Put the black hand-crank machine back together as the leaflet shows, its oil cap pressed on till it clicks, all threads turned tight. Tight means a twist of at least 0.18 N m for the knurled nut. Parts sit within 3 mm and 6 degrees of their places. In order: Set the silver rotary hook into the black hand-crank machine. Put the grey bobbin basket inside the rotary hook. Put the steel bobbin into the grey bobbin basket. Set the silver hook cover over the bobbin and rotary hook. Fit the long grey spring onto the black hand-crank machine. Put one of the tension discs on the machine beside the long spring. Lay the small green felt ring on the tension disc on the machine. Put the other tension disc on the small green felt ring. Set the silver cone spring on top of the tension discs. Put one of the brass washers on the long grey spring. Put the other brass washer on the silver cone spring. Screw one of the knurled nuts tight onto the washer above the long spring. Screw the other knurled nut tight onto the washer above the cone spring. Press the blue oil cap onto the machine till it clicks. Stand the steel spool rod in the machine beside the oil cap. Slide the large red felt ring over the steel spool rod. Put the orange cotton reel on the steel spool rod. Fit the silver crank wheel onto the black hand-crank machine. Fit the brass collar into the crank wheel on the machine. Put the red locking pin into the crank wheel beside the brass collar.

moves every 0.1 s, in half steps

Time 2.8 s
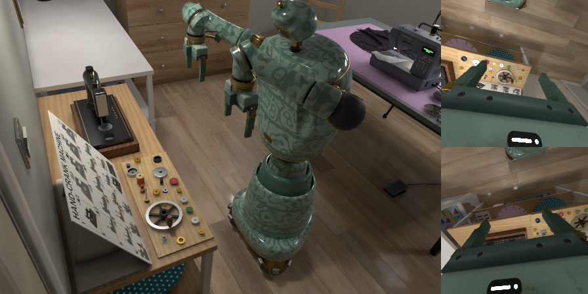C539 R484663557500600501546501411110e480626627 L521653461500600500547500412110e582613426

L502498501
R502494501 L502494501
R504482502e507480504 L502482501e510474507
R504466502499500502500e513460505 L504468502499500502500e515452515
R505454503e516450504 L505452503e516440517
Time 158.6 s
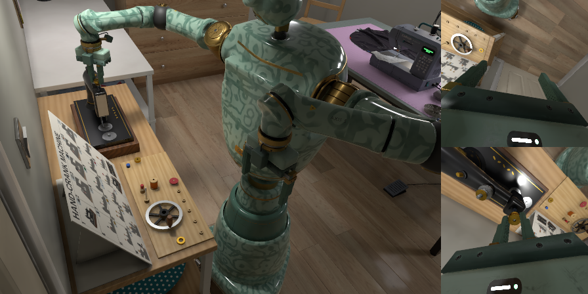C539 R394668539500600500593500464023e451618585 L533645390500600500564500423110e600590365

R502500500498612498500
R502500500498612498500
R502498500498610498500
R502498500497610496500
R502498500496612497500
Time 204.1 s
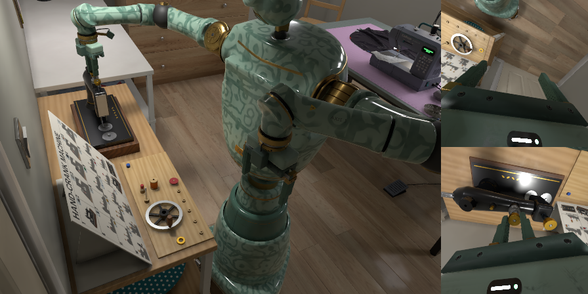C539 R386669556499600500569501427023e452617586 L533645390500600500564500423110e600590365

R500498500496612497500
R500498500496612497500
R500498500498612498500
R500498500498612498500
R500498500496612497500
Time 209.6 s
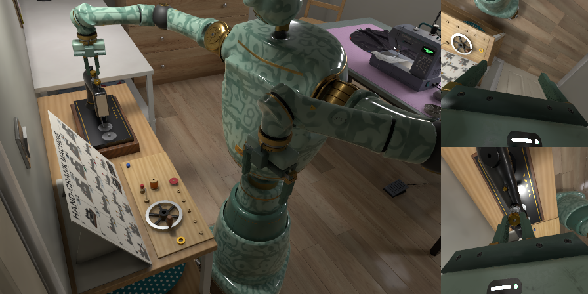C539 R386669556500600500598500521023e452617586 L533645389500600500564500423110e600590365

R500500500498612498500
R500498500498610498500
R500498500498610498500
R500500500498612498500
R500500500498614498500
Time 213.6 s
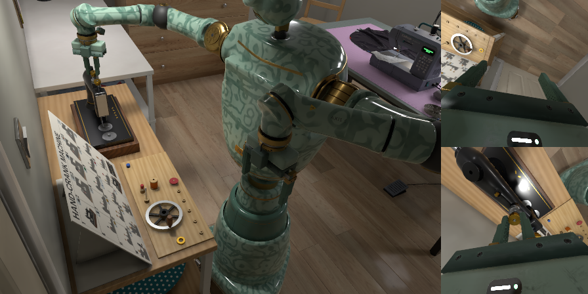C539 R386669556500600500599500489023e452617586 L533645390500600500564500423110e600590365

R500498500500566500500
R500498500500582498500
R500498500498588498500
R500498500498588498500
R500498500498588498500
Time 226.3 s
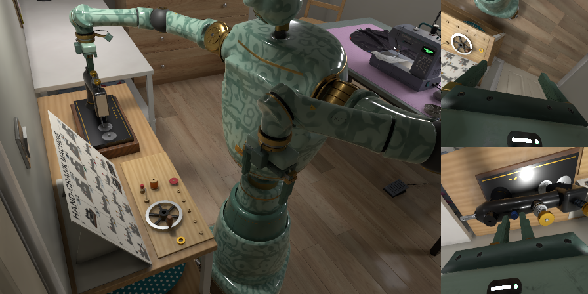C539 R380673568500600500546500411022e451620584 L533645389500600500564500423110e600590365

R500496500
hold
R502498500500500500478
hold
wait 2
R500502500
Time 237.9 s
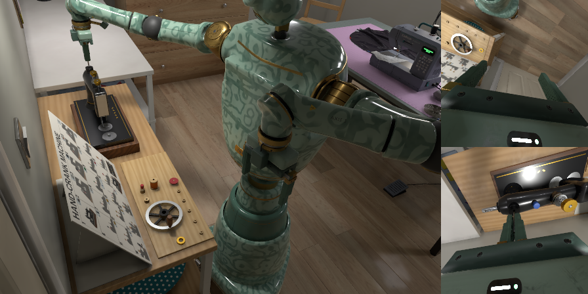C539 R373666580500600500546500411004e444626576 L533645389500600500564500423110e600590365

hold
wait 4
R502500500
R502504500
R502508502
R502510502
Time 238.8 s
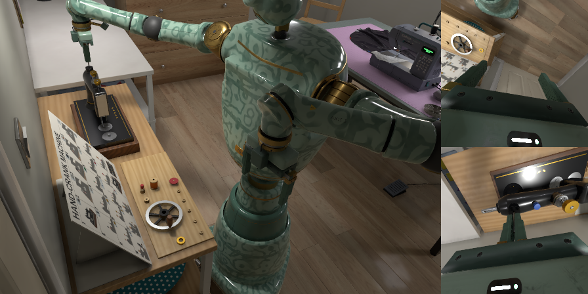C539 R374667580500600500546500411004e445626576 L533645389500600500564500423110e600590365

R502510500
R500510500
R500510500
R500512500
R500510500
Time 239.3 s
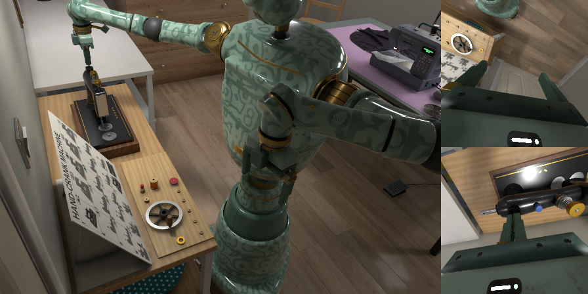C539 R374670581500600500546500411004e445627576 L533645389500600500564500423110e600590365

R502508500
R502506500
hold
R500502500
hold
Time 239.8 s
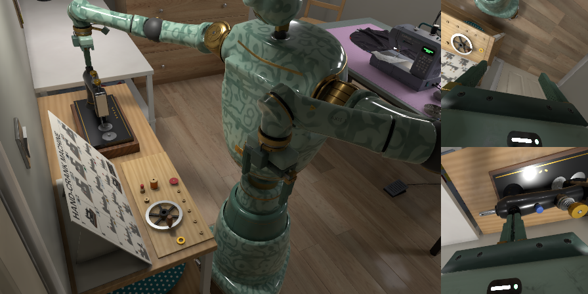C539 R374672580500600500546500411004e445628576 L533645389500600500564500423110e600590365

hold
R502498500500500500510
R502498500500500500508
hold
R500490500
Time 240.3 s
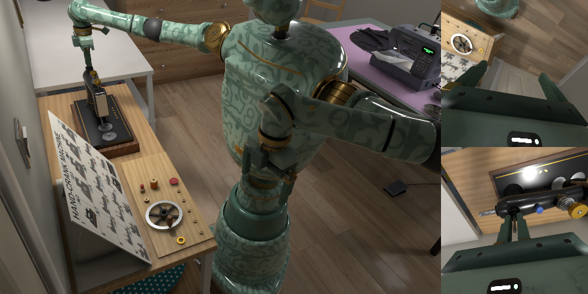C539 R374671580500600500546500411012e445628576 L533645389500600500564500423110e600590365

R500478500500500500507
R502454500
R502428498
R517428480
R539454447500500500504
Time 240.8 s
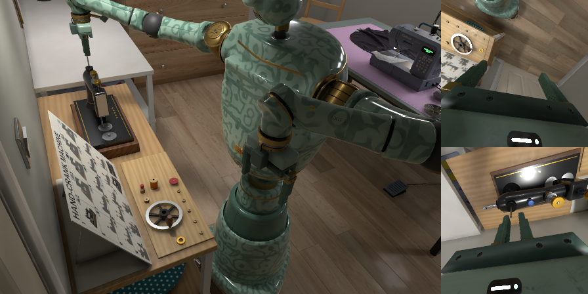C539 R376658577499600500546500411023e445624577 L533645389500600500564500423110e600590365

R557478421
R564492410
R567498404
R567500402498500498504
R567500404
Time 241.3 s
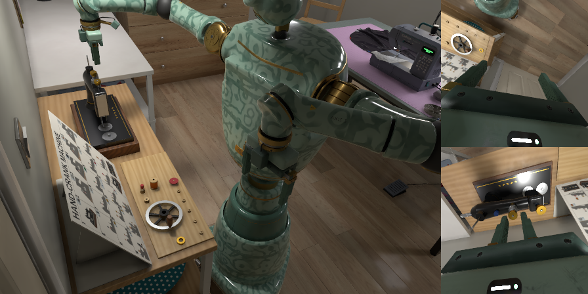C539 R392656554499600501546502411027e455609589 L533645389500600500564500423110e600590365

R567500408
R567502408
R567502408498498498504
R568510410
R570520414498500498500e475584478
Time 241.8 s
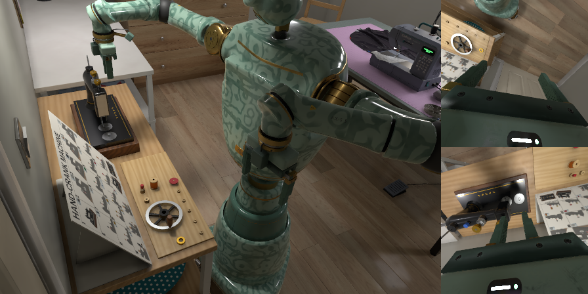C539 R410657530499600501546501411031e453612587 L533645389500600500564500423110e600590365

R569532418
R569540422498500500504
R570552431
R569560439
R566568444498500498500e490562470
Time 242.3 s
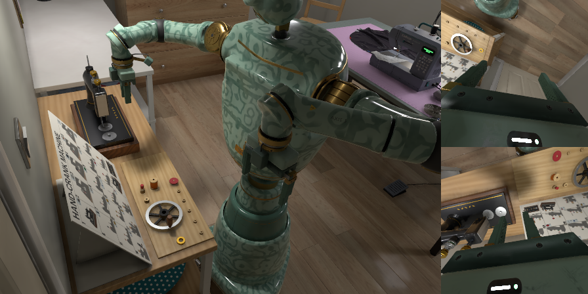C539 R428670511499600500546501411035e448629580 L533645389500600500564500423110e600590365

R565572448498500498504e494568467
R565574450e499568466
R563574452e503568462
R565574452e508572459
R565574452500500500504e512574455
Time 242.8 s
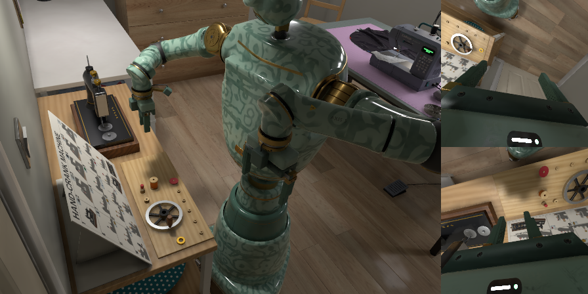C539 R445691498499600500546500411043e448648570 L533645389500600500564500423110e600590365

R565576452e518576452
R565576452e525576451
R563574452e533574452
R563572452500500498503e541570451
R563576454e548568454
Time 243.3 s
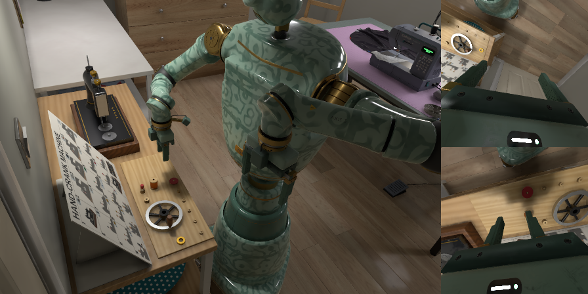C539 R462711485500600501546501411046e456668557 L533645389500600500564500423110e600590365

R560578456e556566459
R545576466
R527572479
R511556493
R502536498
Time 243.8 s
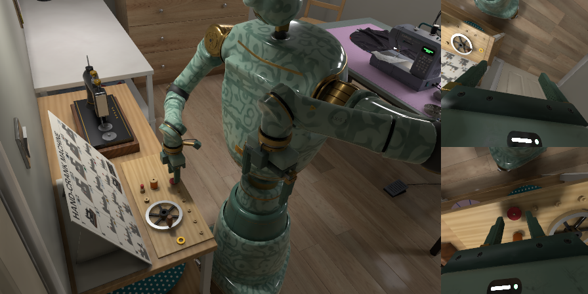C539 R471728479500600501547501412046e468680550 L533645389500600500564500423110e600590365

R498520502
R500508500
R500504500
hold
R500500502
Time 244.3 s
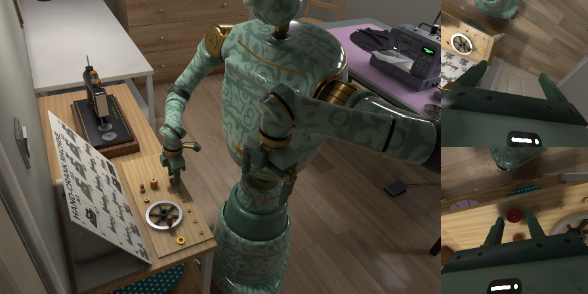C539 R471731479500600500547500412046e469681550 L533645389500600500564500423110e600590365

hold
hold
hold
R500506500
R500512502
R500512502
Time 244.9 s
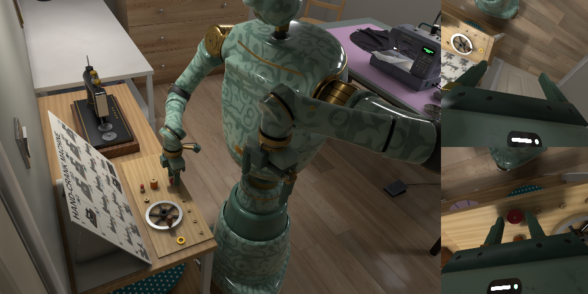C539 R471733479500600500547500412046e469681551 L533645389500600500564500423110e600590365

R500508500
R500506500
hold
hold
hold
R502500500500502502478
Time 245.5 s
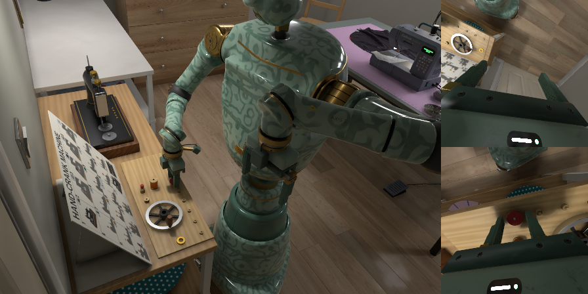C539 R471734479500600500546500411046e470681551 L533645389500600500564500423110e600590365

hold
R500498500500500500500
hold
hold
hold
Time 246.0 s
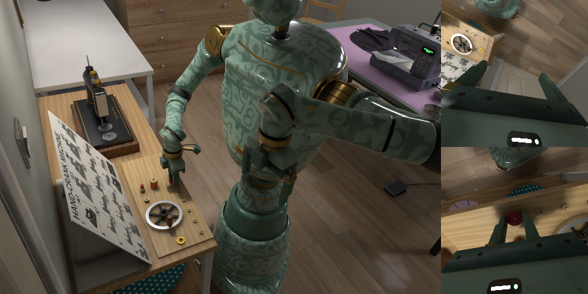C539 R471734479500600500546500411033e470681551 L533645389500600500564500423110e600590365

R502488500
R500470500
R498444502
R495424505
R477414519
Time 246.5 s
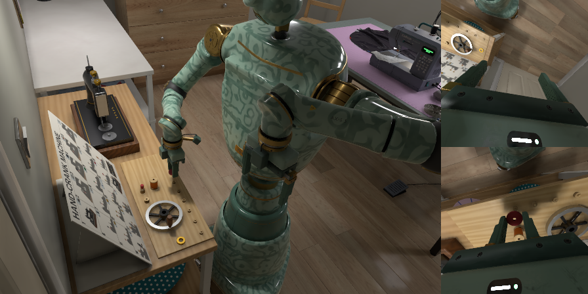C539 R470721480499600500546500411033e466678551 L533645389500600500564500423110e600590365

R457414533
R444418541e447440537
R437422546e454436542
R435426548500500500500
R435426548
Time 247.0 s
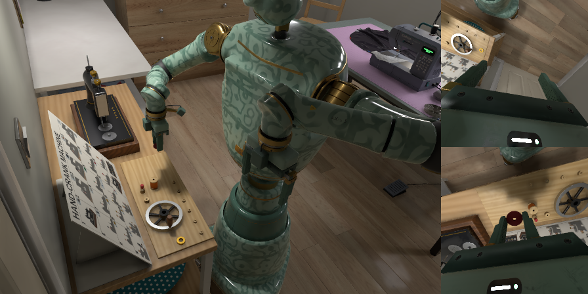C539 R454700491499600500546500411033e452662560 L533645389500600500564500423110e600590365

R435426546
R435424546
R437426546e485430540
R437426548e493438539
R437426548
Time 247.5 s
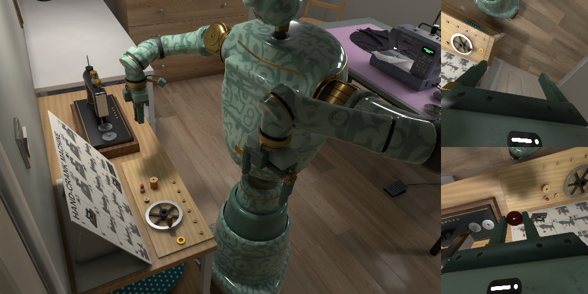C539 R437680503500600500546500411033e447643572 L533645389500600500564500423110e601590365

R437426546
R435426546
R435430550
R436436556e509456525
R435442562e511462524
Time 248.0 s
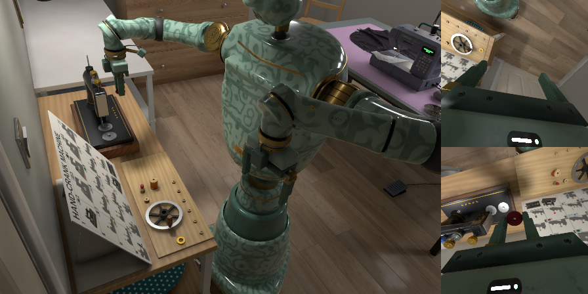C539 R421663515500600500546500411033e448628579 L533645389500600500564500423110e600590365

R434452568500498502500e513464522
R434460574
R437474582
R436484584
R438490587
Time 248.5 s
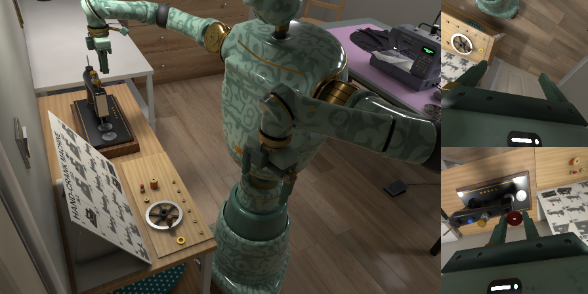C539 R402654537501600499546499411033e452617586 L533645390500600500564500423110e601590365

R440496589e516456516
R440498591
R440498591
R439500593
R439502593
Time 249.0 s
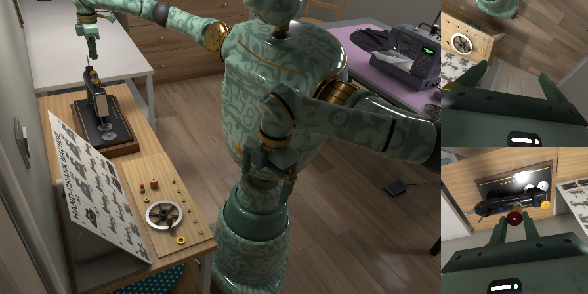C539 R386652562500600498546498411033e452616586 L533645389500600500564500423110e601590365

R441504591
R444506585
R453516566e464510451
R466526546e476500465
R480524526
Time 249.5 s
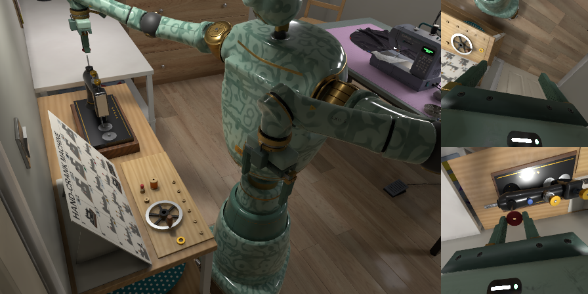C539 R374656580501600499546499411033e443622574 L533645389500600500564500423110e600590365

R493520509
R498514500
R500508498
hold
R500500500
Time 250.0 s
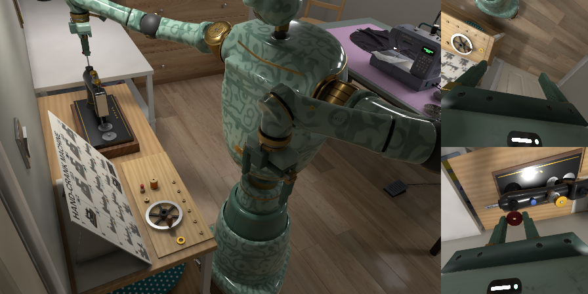C539 R374658580500600500546500411033e443624574 L533645389500600500564500423110e600590365

hold
hold
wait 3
R502504500
R502508500
R502510502
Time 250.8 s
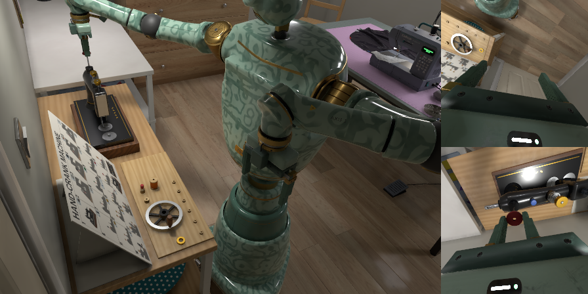C539 R374660580500600500546500411033e443624574 L533645389500600500564500423110e600590365

R502510502
R502518500
R500526500
R500538502
R500548500
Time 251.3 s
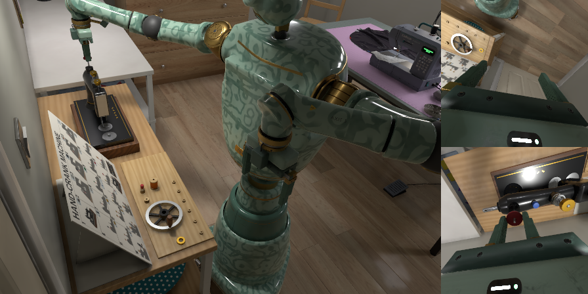C539 R374666580500600500546500411033e444626575 L533645389500600500564500423110e600590365

R500544500
R500532500
R502520500
R502510500
hold
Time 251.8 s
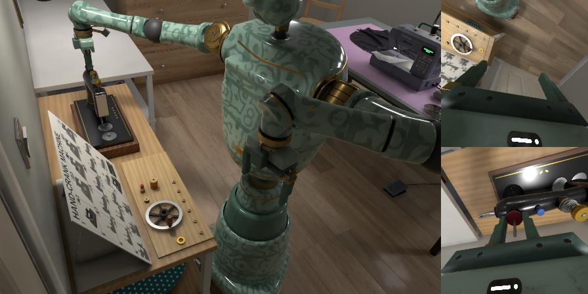C539 R374674580500600500546500411033e445629576 L533645389500600500564500423110e600590365

R500500500
hold
hold
R502500500500502500510
R502500500500500500508
R500496500
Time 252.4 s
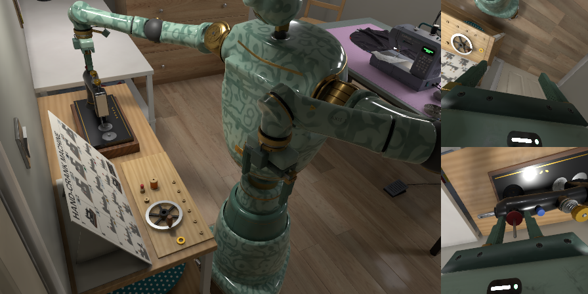C539 R374674580500600500546500411041e446629577 L533645389500600500564500423110e600590365

R500486500
R500472500500500500506
R502446500
R504426497
R517428476
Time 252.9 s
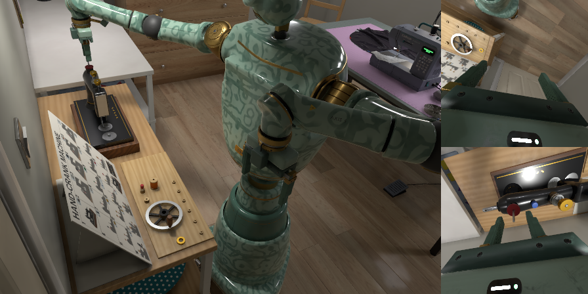C539 R374662580500600500546500411047e444625576 L533645389500600500564500423110e600590365

R531444452
R544468429500500500500
R554488414
R559498407
R559500405
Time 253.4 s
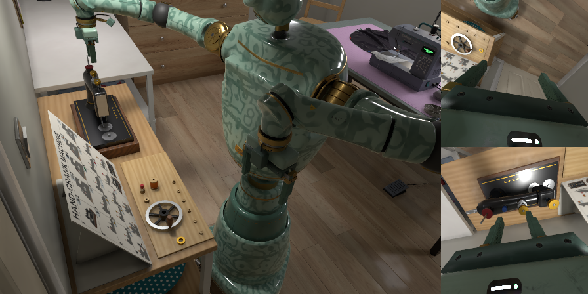C539 R387656559499600501546501411047e452616586 L533645390500600500564500423110e600590365

R559500405
R559500405
R559500407
R559502407498500498497
R559508407
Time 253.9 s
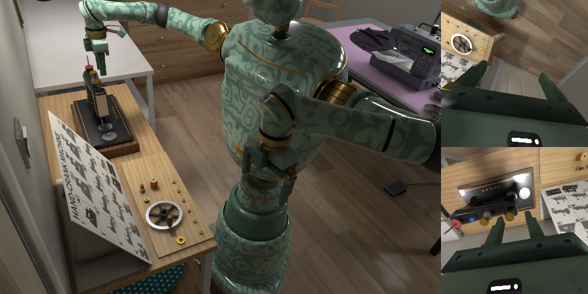C539 R402656535499600500546501411044e452617586 L533645390500600500564500423110e600590365

R559514409
R558524413
R560534415498502498500
R559544421
R558554427
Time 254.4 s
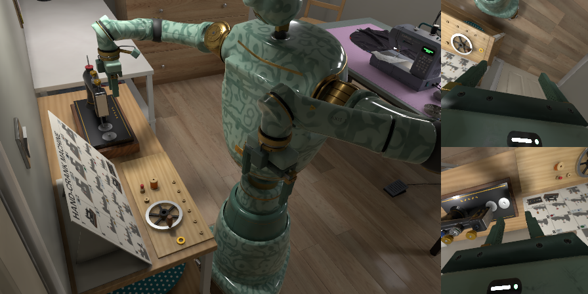C539 R416663515499600500545501411044e446628577 L533645389500600500564500423110e600590365

R555564433e487554462
R555570437e491562459
R552570440e495562459
R552570442e500560458
R552572442e504562454
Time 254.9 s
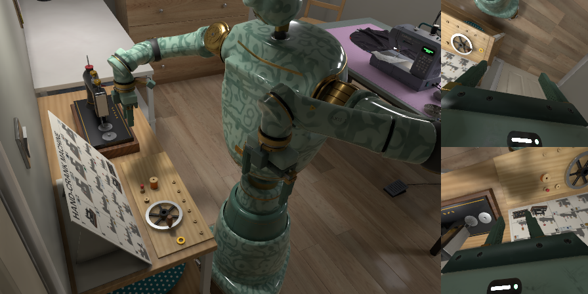C539 R432684496499600500545500411044e444643567 L533645389500600500564500423110e600590365

R552572442500500500500e509564451
R554572443e513566449
R552570442e517564448
R552572442e523564447
R550572444e529564447
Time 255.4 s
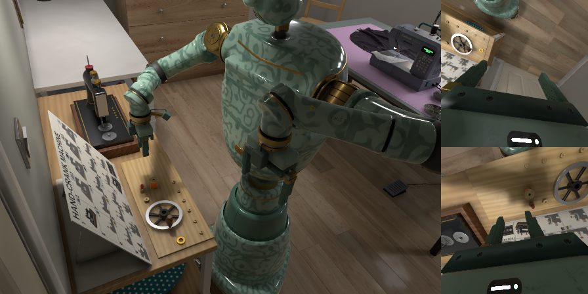C539 R446703481499600500546501411044e448661553 L533645389500600500564500423110e600590365

R547576448e539564451
R543576453498502500500e544560459
R528570471e542546475
R512560487500500500500e536534491
R502542498
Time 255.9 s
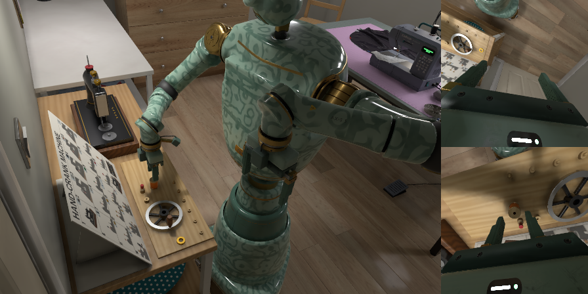C539 R453722472500600501545501411044e458674543 L533645389500600500564500423110e600590365

R500524500
R500510500
R500504500
R500502502
hold
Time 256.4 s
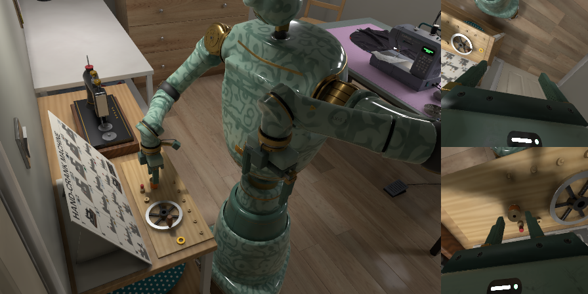C539 R453724472500600500545500411044e460676544 L533645389500600500564500423110e600590365

hold
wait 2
R500508500
R500518500
R502520500
R502516500
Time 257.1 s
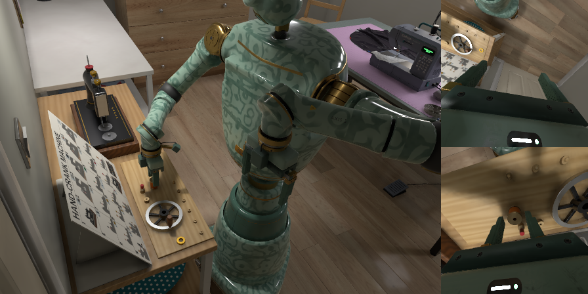C539 R453728472500600500545500411044e461677544 L533645389500600500564500423110e600590365

R502510500
R500506500
hold
hold
R500500500500500500476
hold
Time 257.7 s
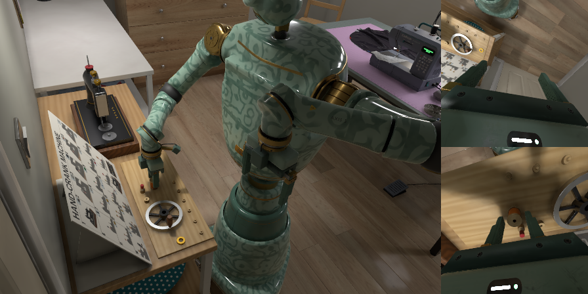C539 R453729472500600500545500411044e462677544 L533645389500600500564500423110e600590365

hold
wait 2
R502498502500500500492
hold
R500500500
R500500500
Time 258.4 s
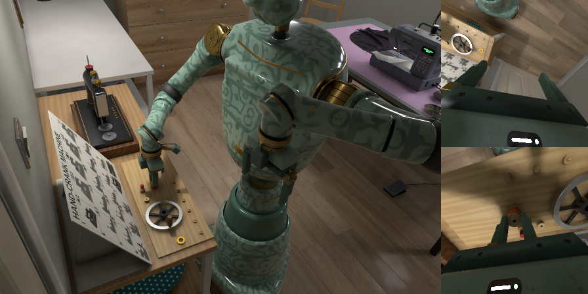C539 R453729472500600500545500411027e462677544 L533645389500600500564500423110e600590365

R500498500
R500486500
R500470500
R502446500
R500422502
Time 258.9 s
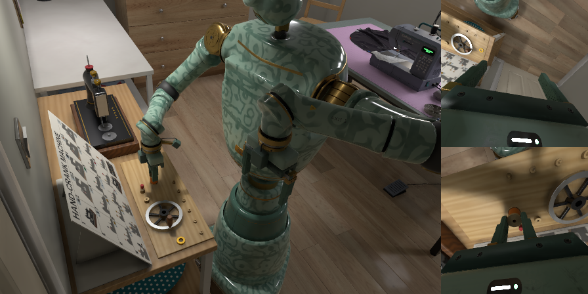C539 R454720472499600500545500411027e459675544 L533645389500600500564500423110e600590365

R492406511
R483402520
R469408534e452440526
R457416549
R450422556
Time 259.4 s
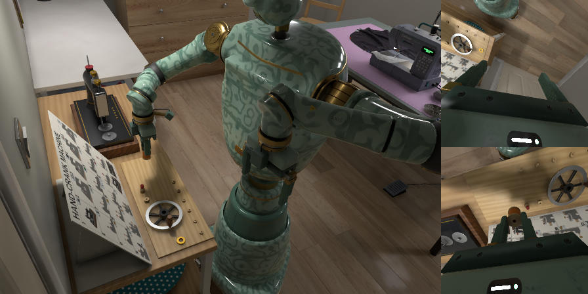C539 R446697480499600500545500411027e447661549 L533645389500600500564500423110e600590365

R448422558500498500500
R448424558e483436552
R448424558e489438549
R448424558e492436547
R448424558e496438544
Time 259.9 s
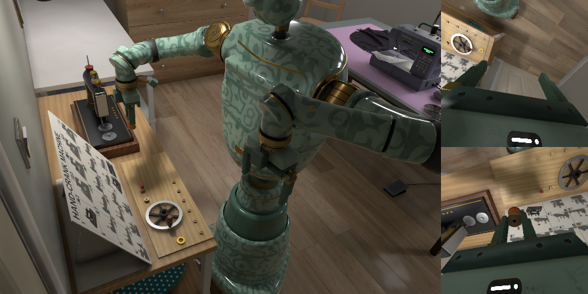C539 R432677496500600500546500411027e442643563 L533645389500600500564500423110e601590365

R448426556
R448426556
R448428558
R448428560
R447434566
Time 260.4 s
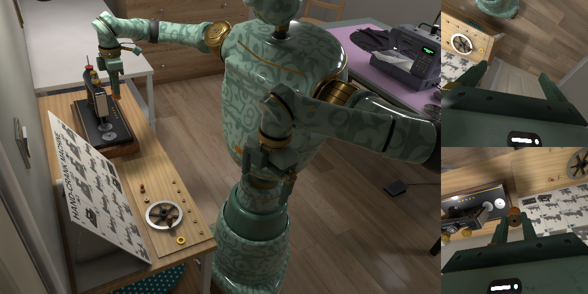C539 R417657511500600500545500411027e443628573 L533645389500600500564500423110e601590365

R446444572e514454530
R443454577500500502500e520456535
R443462581
R444474585
R444482589
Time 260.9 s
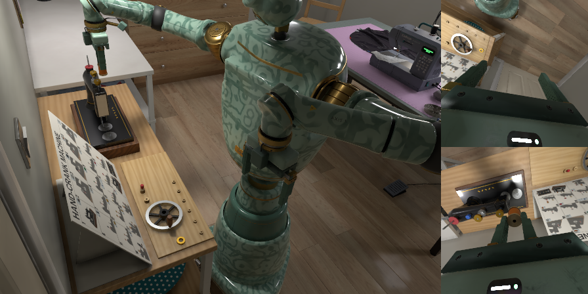C539 R402647532500600499545499411027e448618581 L533645389500600500564500423110e601590365

R445490592
R445496592
R445500592
R445500592502498502500
R445498592
